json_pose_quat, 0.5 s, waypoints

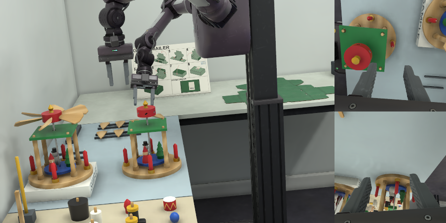R 362 -112 148, 9 63 -77, -98 -9 -18, 58. L 421 268 322, 0 0 -100, 100 -1 0, 40. Base. Camera 289 1902 649, -1 -96 -26, -100 3 -9
{"right": {"position": [0.362, -0.112, 0.148], "rotation": [0.284, -0.715, 0.613, 0.180], "gripper": 0.058}, "left": {"position": [0.421, 0.268, 0.322], "rotation": [0.000, 0.711, 0.704, 0.001], "gripper": 0.040}, "base": [0.000, 0.000, 0.000]}

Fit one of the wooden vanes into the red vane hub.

{"right": {"position": [0.348, -0.307, 0.103], "rotation": [0.195, -0.780, 0.540, 0.251]}, "left": {"position": [0.421, 0.267, 0.323]}}
